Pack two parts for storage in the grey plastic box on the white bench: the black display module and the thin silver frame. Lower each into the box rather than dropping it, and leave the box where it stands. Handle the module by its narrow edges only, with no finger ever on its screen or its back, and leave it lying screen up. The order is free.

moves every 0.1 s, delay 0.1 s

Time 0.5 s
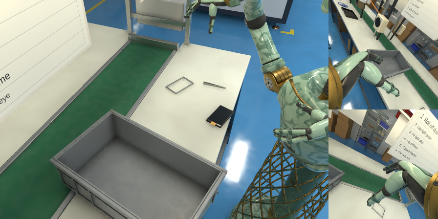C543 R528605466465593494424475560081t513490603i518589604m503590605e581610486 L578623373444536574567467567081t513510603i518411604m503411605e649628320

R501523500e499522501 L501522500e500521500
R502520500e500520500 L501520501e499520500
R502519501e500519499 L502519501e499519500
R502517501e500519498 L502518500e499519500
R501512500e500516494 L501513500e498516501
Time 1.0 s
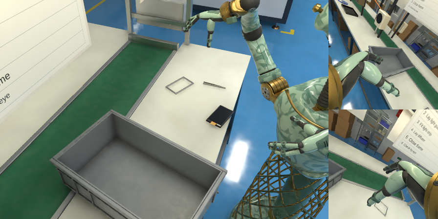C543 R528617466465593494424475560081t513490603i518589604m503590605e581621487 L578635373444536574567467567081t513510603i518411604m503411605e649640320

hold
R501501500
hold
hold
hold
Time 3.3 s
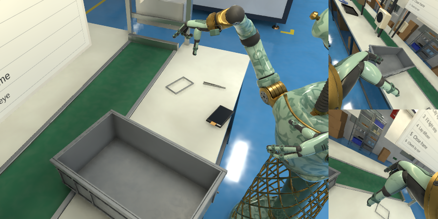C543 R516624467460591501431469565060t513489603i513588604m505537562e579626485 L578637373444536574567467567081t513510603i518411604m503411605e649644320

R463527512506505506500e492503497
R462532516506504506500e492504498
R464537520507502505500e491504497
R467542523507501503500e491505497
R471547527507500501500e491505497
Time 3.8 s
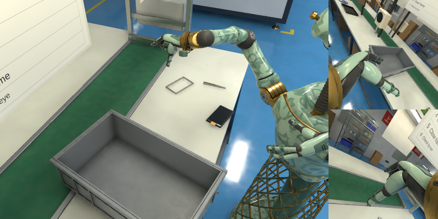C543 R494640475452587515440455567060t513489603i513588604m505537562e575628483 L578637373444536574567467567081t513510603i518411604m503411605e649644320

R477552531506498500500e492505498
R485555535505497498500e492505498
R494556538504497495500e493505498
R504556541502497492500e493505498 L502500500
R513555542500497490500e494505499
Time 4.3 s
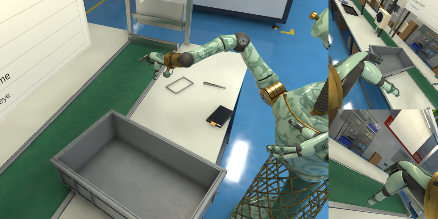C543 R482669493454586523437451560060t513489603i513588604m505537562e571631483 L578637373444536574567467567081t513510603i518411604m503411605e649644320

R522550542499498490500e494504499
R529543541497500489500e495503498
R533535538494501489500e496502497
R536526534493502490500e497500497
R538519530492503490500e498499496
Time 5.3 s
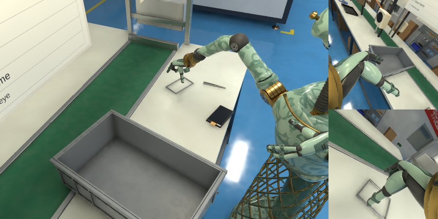C543 R515703529488599502428490569060t513489603i513588604m505537562e570631483 L578637373444536574567467567081t513510603i518411604m503411605e649644320

R520500507496504495500
R513500504498502497500
R507500501499501499500
hold
hold
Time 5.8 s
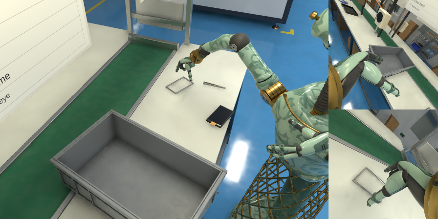C543 R524704532495600495432500573060t513489603i513588604m505537562e571631482 L578637373444536574567467567081t513510603i518411604m503411605e649644320

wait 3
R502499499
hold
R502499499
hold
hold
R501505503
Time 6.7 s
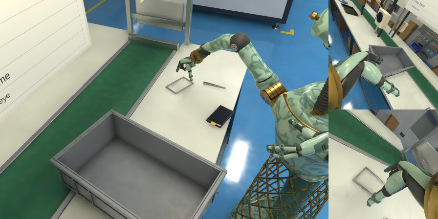C543 R524703532495600495432500573060t513489603i513588604m505537562e571630482 L578637373444536574567467567081t513510603i518411604m503411605e649644320

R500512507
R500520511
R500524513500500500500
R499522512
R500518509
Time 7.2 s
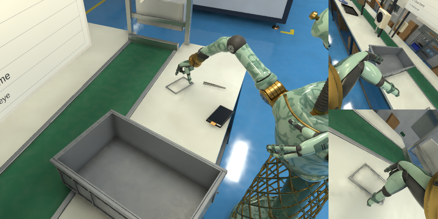C543 R523713538495600495432501573060t513489603i513588604m505537562e570636488 L578637373444536574567467567081t513510603i518411604m503411605e649644320

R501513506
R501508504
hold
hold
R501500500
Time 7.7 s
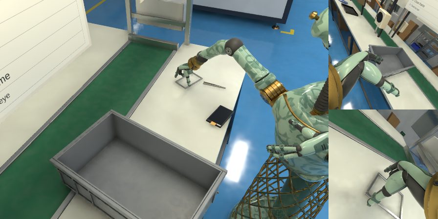C543 R523718540495600495432500573060t513489603i513588604m505537562e569642493 L578637373444536574567467567081t513510603i518411604m503411605e649644320

hold
hold
R508498505
R516497511
R524497518
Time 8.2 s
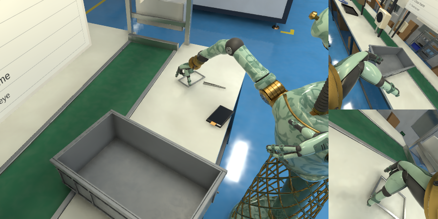C543 R525718542495600495432500573060t513489603i513588604m505537562e570642494 L578637373444536574567467567081t513510603i518411604m503411605e649644320

R529498523
R527500521500501500500e510504511
R523501517e505505507
R516501512e503505505
R511501507e501504503
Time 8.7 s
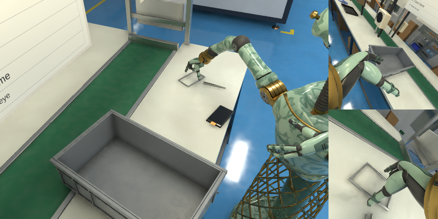C543 R538718553495600495433500574060t513489603i513588604m505537562e577643500 L578637373444536574567467567081t513510603i518411604m503411605e649644320

R506501503
hold
hold
hold
R502501500
R502503501
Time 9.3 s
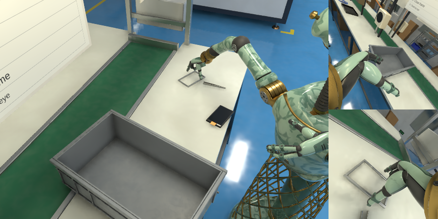C543 R539718555495600495433500574060t513489603i513588604m505537562e578644501 L578637373444536574567467567081t513510603i518411604m503411605e649644320

R501504501
R501504500e497504500
R502505499501500501500e497504500
R501506499
R501505499
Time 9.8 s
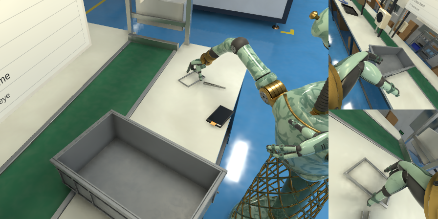C543 R539721555495600496433500574060t513489603i513588604m505537562e577645501 L578637373444536574567467567081t513510603i518411604m503411605e649644320

R501505499
R501505499e495505500
R501505500
R502505500
R502505499
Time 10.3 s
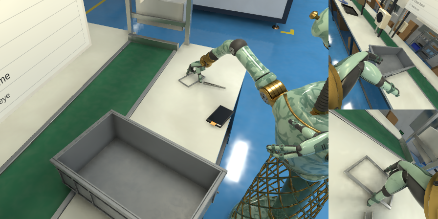C543 R539724555494600496433499574060t513489603i513588604m505537562e576648502 L578637373444536574567467567081t513510603i518411604m503411605e649644320

R502506499e496505500
R501500500e499501500
R501499500
Ri500501500
hold
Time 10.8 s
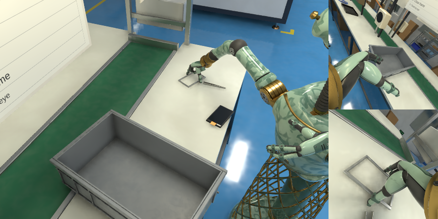C543 R539724555495600496433500574060t513489603i513588604m505537562e576648502 L578637373444536574567467567081t513510603i518411604m503411605e649644320

Ri500502499
hold
Rt500505501i500496501
R501501499t500512502i500490502
R501502499i500489502
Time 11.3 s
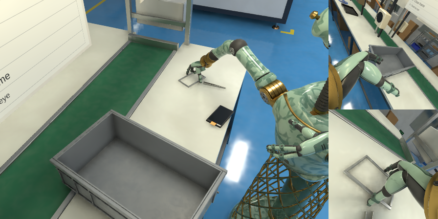C543 R539724555494600496433499574060t513490603i513588604m505537562e576648502 L578637373444536574567467567081t513510603i518411604m503411605e649644320

R501502500t500508501
Rt500504501i500497501
Rt500508502i500493502m500500499
Rt500513502i500488502m500500497
Rt500515503i500487502
R501503501499500500500t500515502m500500497
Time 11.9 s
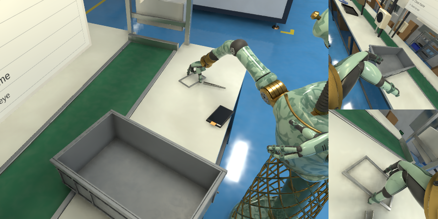C543 R539724555494600496433499574054t513493604i513583605m505537562e576648502 L578637373444536574567467567081t513510603i518411604m503411605e649644320

Rm500500497
R501502500
R501498500e496498496
R500491501t501513502m500500497e493496493
R501482500e492492490
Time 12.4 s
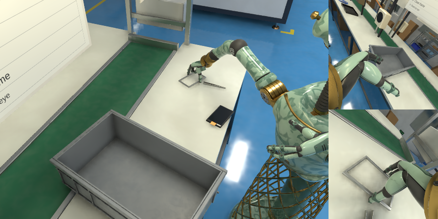C543 R540724555494600495433500574052t512495604i513583605m505537557e575648501 L578637373444536574567467567081t513510603i518411604m503411605e649644320

R502476499501500500500e491490488
R502478498m500500498
R501483498
hold
R501498500t500513502m500501499
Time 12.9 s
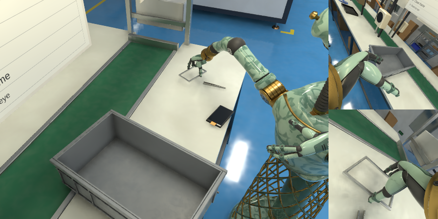C543 R539713555494600496433499574052t513495604i513583605m505537554e572643496 L578637373444536574567467567081t513510603i518411604m503411605e649644320

hold
hold
R501496491
R499491481500499500500
R496486470500495500500e495481480
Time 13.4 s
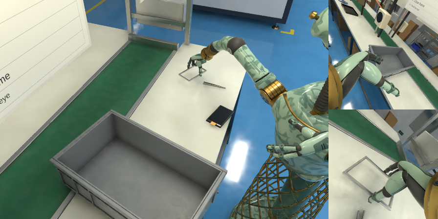C543 R539712554495600496433499574053t513495604i513583605m505538553e572641495 L578637373444536574567467567081t513510603i518411604m503411605e649644320

R495482462500492500500e495478474
R494480456499490500500e497477469
R493478452499488500500e497478465
R493478450499486500500e501479464
R492478449499485500500e505480464
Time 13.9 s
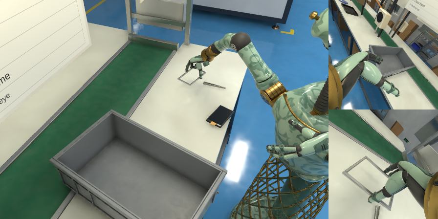C543 R536702533495600496422499563053t513495604i513583605m505538553e571628480 L578637373444536574567467567081t513510603i518411604m503411605e649644320

R493477449499485500500
R493477449499485500500
R493478450499484500500
R492479449499483500500
R492480448499483500500e509496464
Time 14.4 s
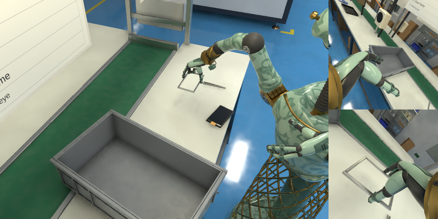C543 R531690505497600495408499539053t513495604i513583605m505538553e577619460 L578637373444536574567467567081t513510603i518411604m503411605e649644320

R492482448499483499500
R492484447499483499500
R493486447499483500500
R493489447498482500500
R493491446498482500500
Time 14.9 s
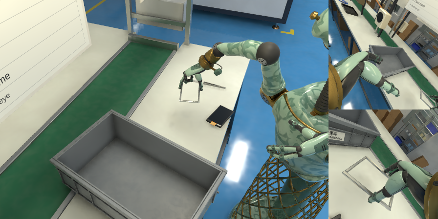C543 R527681476499600495400500508053t513495604i512583605m505538553e584618442 L578637373444536574567467567081t513510603i518411604m503411605e649644320

R492493446499482500500
R492495446499482500500t499513502e510501490
R493497446499483500500e510497500
R493498446498483500500e505498501
R493499446498482500500e499499502
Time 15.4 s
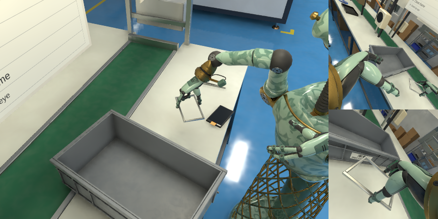C543 R523677446502600495403501475053t512495604i512583605m505538553e590618434 L578637373444536574567467567081t513510603i518411604m503411605e649644320

R492500445499483500500e494500505
R492499445498483501500e490501506
R492499445498483501500e485503504
R493499445498484500500e481506501
R493499446498485500500e478511496
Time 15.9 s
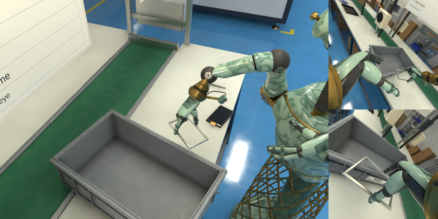C543 R519677418504600495414501448053t512495604i513583605m505538553e587619435 L578637373444536574567467567081t513510603i518411604m503411605e649644320

R492499446498486501500e475515494
R492500446498486501500e472521490
R492507448498487500500e470528486
R491518453499488500500e469535485
R491532463498490501500
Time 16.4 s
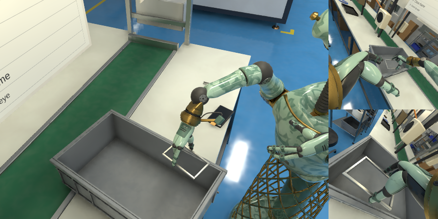C543 R515678388505600496432501427053t512495604i513583605m505538553e575629429 L578637373444536574567467567081t513510603i518411604m503411605e649644321

R492542474498493501500
R494545484498496501500
R495543490
R496537494499500500500
R497530496t502513502
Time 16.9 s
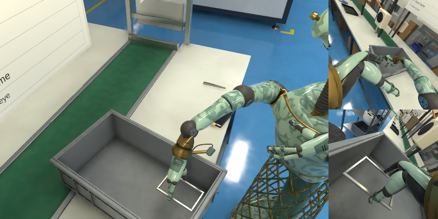C543 R511701370506600496443500418053t512495604i513583605m505538553e564647423 L578637373444536574567467567081t513510603i518411604m503411605e649643321

R498521498
R500513500
R501506501
hold
Rt500513502
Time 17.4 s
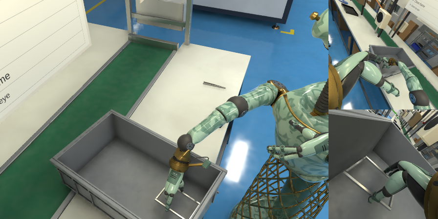C543 R509711368506600496443500418053t513495605i512583605m505538553e561656422 L578637373444536574567467567081t513510603i518411604m503411605e649643321

hold
R502500503
hold
R502501502
R503503502
R503504502
R503504501
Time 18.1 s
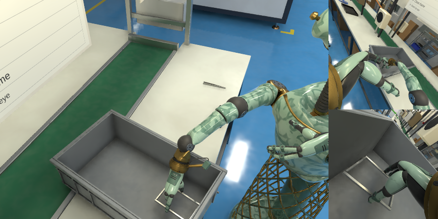C543 R509712368506600496443500418053t513495605i512583605m505538553e561656422 L578637373444536574567467567081t513510603i518411604m503411605e649643321

R503505501
R503505501t499513502
R503505501
R503505502
R503505502
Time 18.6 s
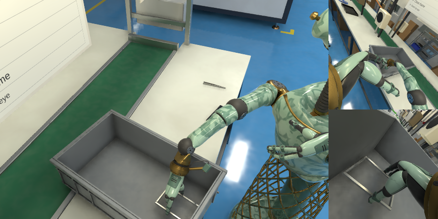C543 R510715367506600496443500418053t512495605i512583605m505538553e561658421 L578637373444536574567467567081t513510603i518411604m503411605e649643321

R503505501
R503504501
R503505502
R503505502
R503505501
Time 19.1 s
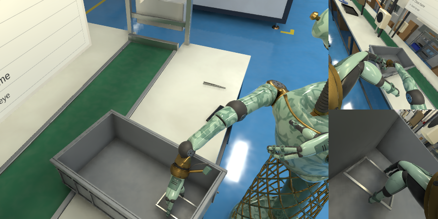C543 R510718367506600496443500418053t512495605i512583605m505538553e561659421 L578637373444536574567467567081t513510603i518411604m503411605e649643321

R503504501
R503504501
R503505502
R503505503
R502505503
